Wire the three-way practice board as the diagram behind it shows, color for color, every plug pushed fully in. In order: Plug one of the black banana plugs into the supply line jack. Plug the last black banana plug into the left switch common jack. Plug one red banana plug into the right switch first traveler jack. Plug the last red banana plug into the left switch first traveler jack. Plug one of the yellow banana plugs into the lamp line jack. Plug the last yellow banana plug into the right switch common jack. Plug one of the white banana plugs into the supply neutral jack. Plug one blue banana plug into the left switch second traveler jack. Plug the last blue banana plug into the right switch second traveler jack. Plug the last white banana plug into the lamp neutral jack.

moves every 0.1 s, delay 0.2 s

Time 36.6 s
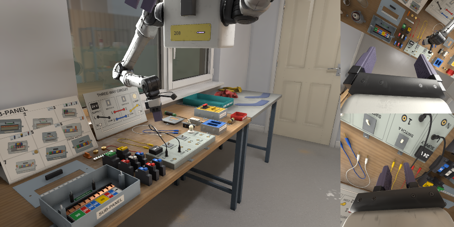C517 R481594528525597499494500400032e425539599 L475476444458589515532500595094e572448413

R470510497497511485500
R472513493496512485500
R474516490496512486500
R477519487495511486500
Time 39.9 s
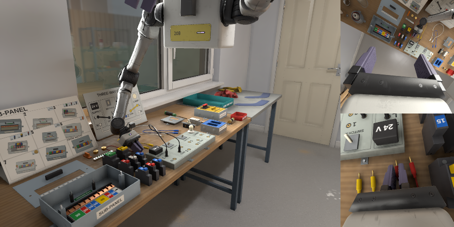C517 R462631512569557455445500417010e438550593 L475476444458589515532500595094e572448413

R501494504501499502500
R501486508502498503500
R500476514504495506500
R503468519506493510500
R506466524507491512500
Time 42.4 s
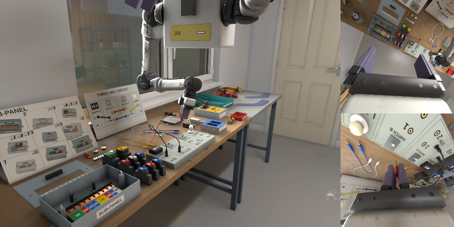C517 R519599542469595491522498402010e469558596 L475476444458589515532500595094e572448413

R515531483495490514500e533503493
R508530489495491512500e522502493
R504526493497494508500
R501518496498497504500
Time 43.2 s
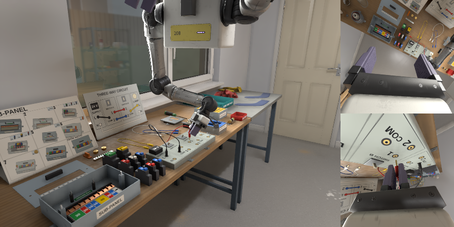C517 R526617533449582476539498408010e484560589 L475476444458589515532500595094e572448413

R500503500499500500500
R500506500498500500500
R500507501
R501507501
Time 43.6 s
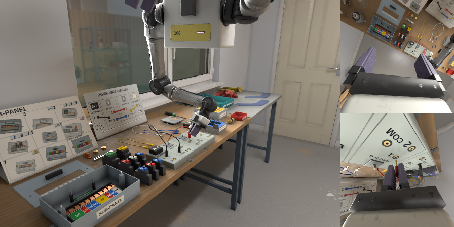C517 R526618533448582475539496408010e484560589 L475476444458589515532500595094e572448413

R500508500
R500509500
R500510500
R499511501501500499500
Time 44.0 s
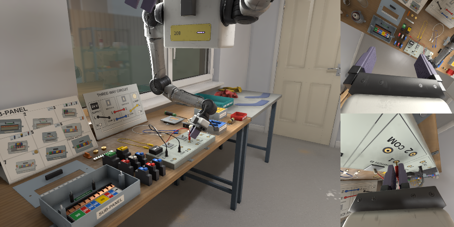C517 R526622534448582474539496408010e485560588 L475476444458589515532500595094e572448413

R499511501502500499500
R499513502502500498500
R499511502502500498500
hold
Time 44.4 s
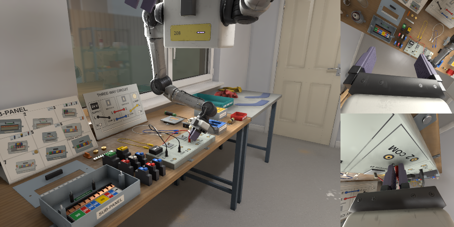C517 R526624534448582475539497408010e486560588 L475476444458589515532500595094e572448413

hold
hold
R500504501501500499500
R500500500500501500510e498501497
R500499500500501500509
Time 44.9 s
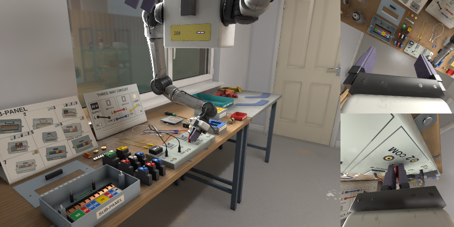C517 R526624534447581475539498408010e486560588 L475476444458589515532500595094e572448413

hold
hold
R501500501500500499512
R503497501
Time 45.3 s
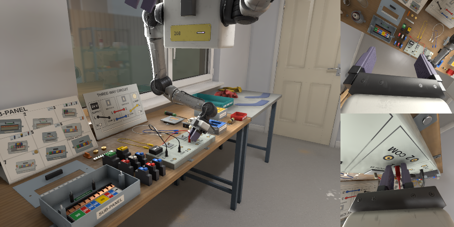C517 R526624534447581476538498408019e486561587 L475476444458589515532500595094e572448414

R505493502
R509485504500501499500
R510478506501504498500
R507475506502508495500
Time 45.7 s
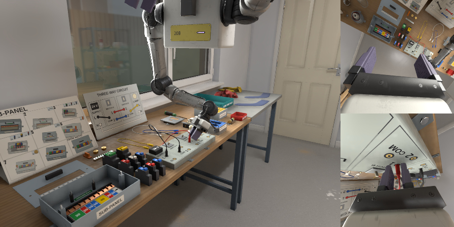C517 R529621535448582476538497408030e487560588 L475476444458589515532500595094e572448413

R503474505502512493500
R499476505502514491500e507494519
R496478506503515490500e514490528
R493480508502516490500e515489531
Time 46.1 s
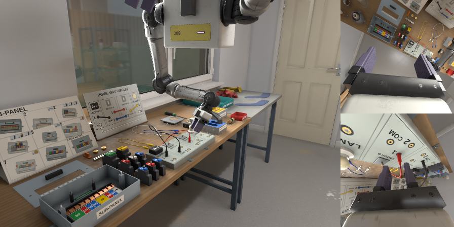C517 R530610537454588487522497403032e489558595 L475476444458589515532500595094e572448413

R491482509501516490500e508490526
R488483509500516490500e499492521
R486484508500516490500
R484487509499515490500
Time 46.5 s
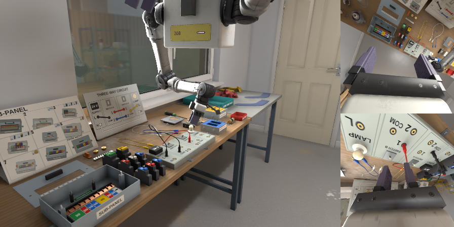C517 R527601541467594499497498400032e492554606 L475476444458589515532500595094e572448413

R483489509498516490500
R482492508498516490500
R481493506498516490500
R479494504497515490500e487492517
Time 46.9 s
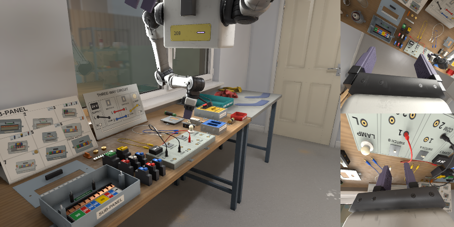C517 R519596544483598503473498404032e489550616 L475476444458589515532500595094e572448413

R478496503496515491500e485491516
R478497501495516491500e486491516
R479498499495516491500
R478499497494516491500
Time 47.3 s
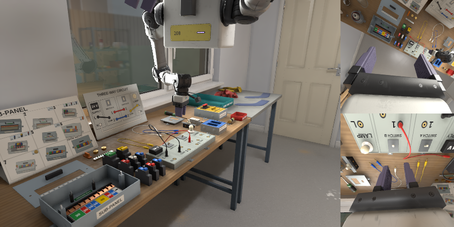C517 R510594546498600499451499413032e484546623 L475476444458589515532500595094e572448413

R478500496493516491500
R477501494493516492500
R477502493493515493500
R478502491492515493500e490493508
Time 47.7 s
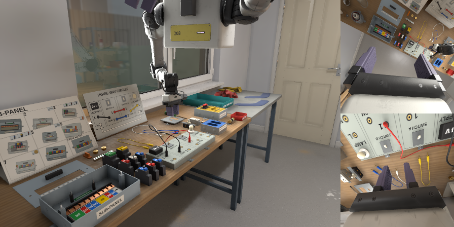C517 R500594544510599489431499428032e479542629 L475476444458589515532500595094e572448413

R478503490492516493500e491493507
R479504488491516494500e501494506
R479504487491516495500e516496505
R480505487491516495500e518498503
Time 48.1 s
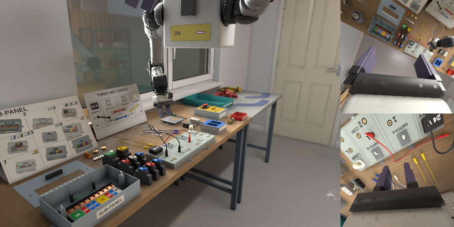C517 R490595539516595474416499446032e477539632 L475476444457589515532500595094e572448413

R480505486490516495500e513499501
R480505484490516496500e522501497
R481505484490516497500e526503494
R482506483489516498500e521503493
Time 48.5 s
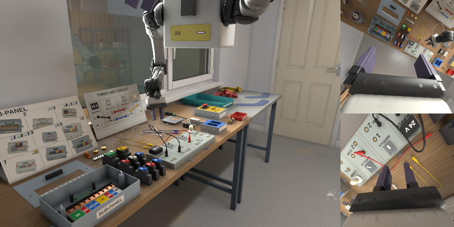C517 R481597533515589457405500468032e485539632 L475476444458589515532500595094e572448413

R481507483489515499500e518505491
R482507482490515499500e527506486
R483507482490516499500e530507482
R483509482489516500500e525506482
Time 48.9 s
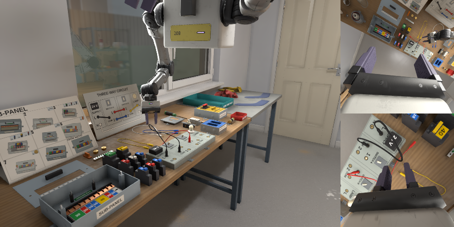C517 R473600525505580441400500492032e495542628 L475476444458589515532500595094e572448413

R483510483489516501500e520507482
R485511483489516502500
R487513484490516502500e525507476
R490514486490515502500e527505473
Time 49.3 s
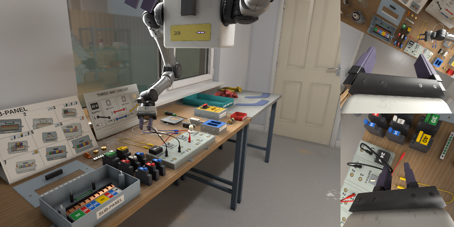C517 R466604517489569429401500516032e505545620 L475476444458589515532500595094e572448413

R492515488491514503500e521504476
R495512492493511503500
R498508495496507502500
hold
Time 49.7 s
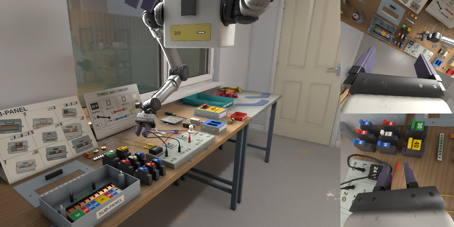C517 R462610512471559424407500536032e513547610 L475476444458589515532500595094e572448413

R500501500500501500500
hold
hold
R495502503500500500490
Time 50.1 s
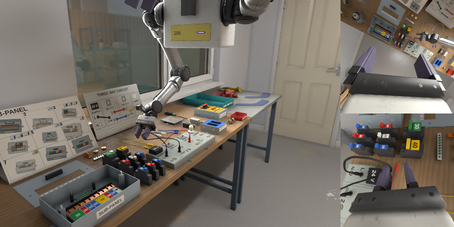C517 R462611512469558424408500538032e514547608 L475476444458589515532500595094e572448413

R491505504500499500500
R490511499499495500500
R493518491499492500500
R498523486500492500500
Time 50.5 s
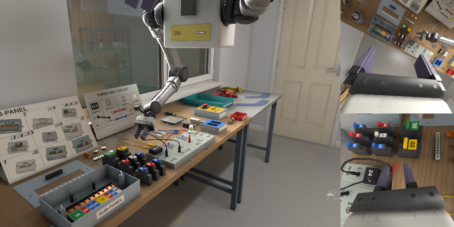C517 R460614512471557423406501535022e507549611 L475476444458589515532500595094e572448413

R506525482500494500500
R509524482500496500500
R508521485
R505518490
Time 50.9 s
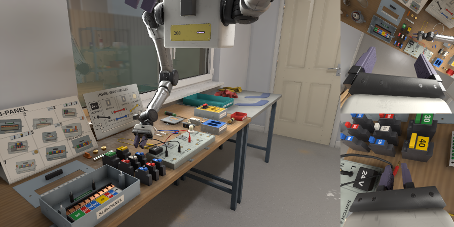C517 R461624505478557421404500527022e495554606 L475476444458589515532500595094e572448413

R502514494
R500510498
R500506499
hold
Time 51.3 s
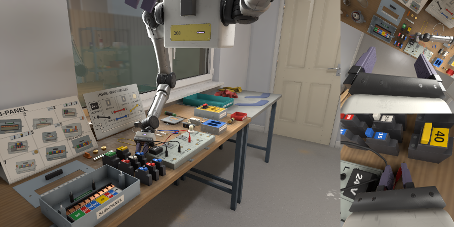C517 R462631502479557421404500526022e493556601 L475476444458589515532500595094e572448413

hold
R501502500500500499478
hold
hold
R501502500501500500500
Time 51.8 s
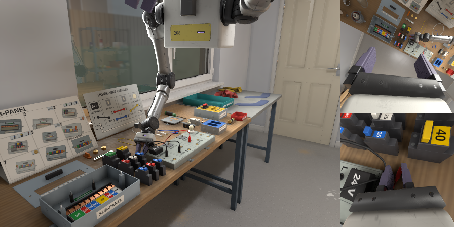C517 R462631502479557420404501526022e492556601 L475476444458589515532500595094e572448413

hold
hold
hold
hold
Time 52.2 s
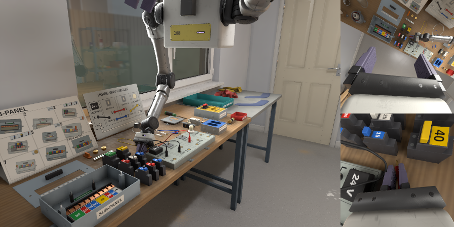C517 R462631502478557421404500526010e493556601 L475476444458589515532500595094e572448413

hold
hold
R502495500502499499500
R503486501504498498500
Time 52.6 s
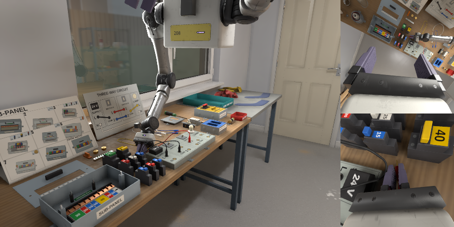C517 R462631502478557421404500527010e493556601 L475476444458589515532500595094e572448413

R503473503507497498500e526493505
R504464505511495497500e530491505
R505460507514492497500
R506461509515491498500
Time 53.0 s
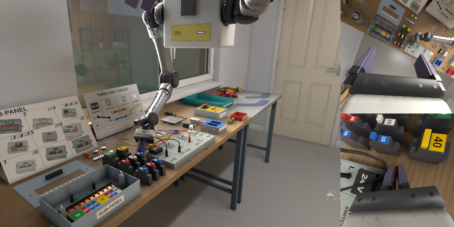C517 R463623503483564425403501523010e503553603 L475476444458589515532500595094e572448413

R509464510516490498500
R513466511516489498500
R514468512515489499500e500499504
R517471513514488499500e496500504
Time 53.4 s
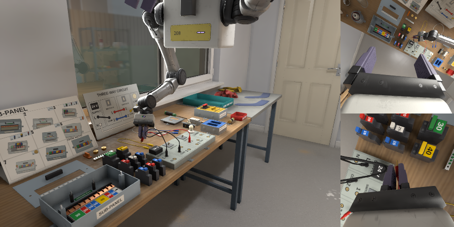C517 R467606507495580440400500509010e509551604 L475476444458589515532500595094e572448413

R519473513514487500500e496501502
R521475512514487500500e497501500
R523478512514487501500e497501498
R525481511513486502500
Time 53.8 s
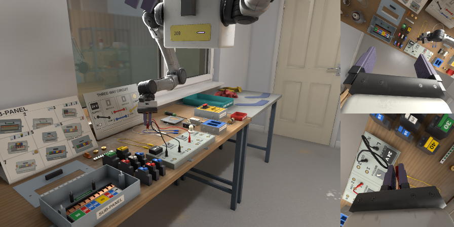C517 R474593513504591459400500491010e508551605 L475476444458589515532500595094e572448413

R527485510513485502500
R527487509512485503500
R528489507511485503500
R528492507511485504500
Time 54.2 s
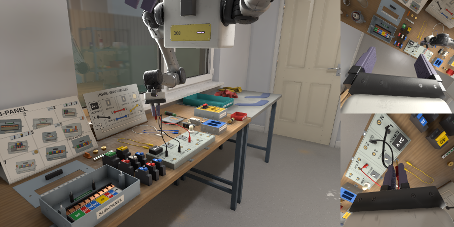C517 R484585518507598479404500471010e508551604 L475476444458589515532500595094e572448413

R528496505511485505500e497504493
R527499504511485505500e498504491
R526502502510485505500e511499490
R526504501509484505500e524494490
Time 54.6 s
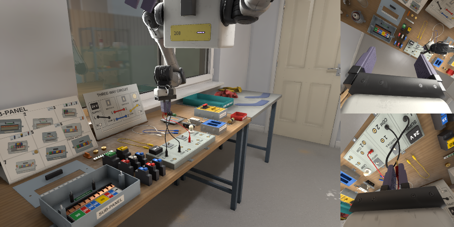C517 R497582521502600496413500450010e508552601 L475476444458589515532500595094e572448413

R525508500508484506500e523494491
R521511499507485507500e516496492
R517514497507485507500e506499492
R515516497507484507500e503500492
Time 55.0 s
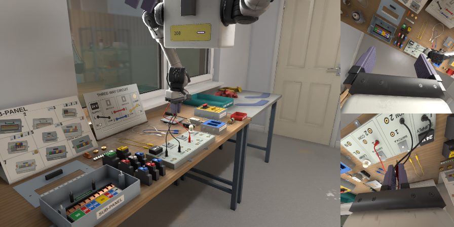C517 R507584521492599509428501431010e517550597 L475476444458589515532500595094e572448414

R512519497506484507500e499503493
R510521497505484507500e495505494
R506521497505484508500e496504494
R504521497504484509500e500501495
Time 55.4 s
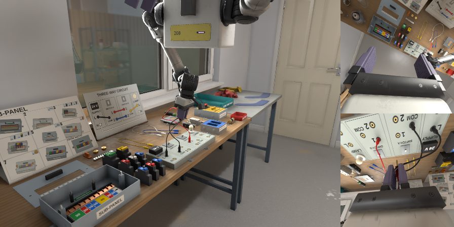C517 R514592520478596515446501416010e516552594 L475476444458589515532500595094e572448413

R504521497503483508500e497502496
R502522498503483508500
R500522498502484508500
R500521498502484508500
